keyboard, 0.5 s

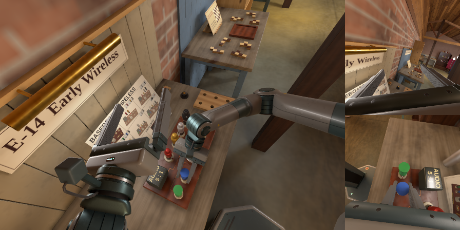R -1 707 190, -23 87 -44, -88 0 47, 36. L -95 283 245, 10 7 99, 91 -40 -7, 128. Base. Camera 800, -6 81 59, 100 7 0

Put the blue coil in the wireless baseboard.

R> d1 f16 s1 x10 L> d1
